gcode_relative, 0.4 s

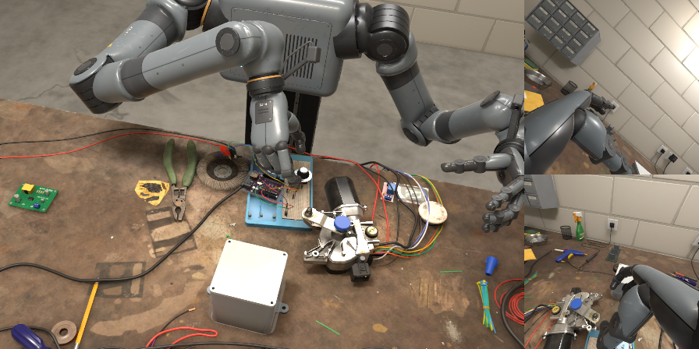R 463 96 184, -1 48 -88, 100 -6 -5, 38, tips 17 10 114, 27 84 116, 6 44 74, -13 40 66. L 477 384 223, 50 -86 -6, -85 -49 -17, 96, tips 17 13 122, 29 -106 124, 6 -107 125, -18 -107 121. Camera 1118 132 869, -67 -10 -74, -20 98 6

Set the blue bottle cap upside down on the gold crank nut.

M2
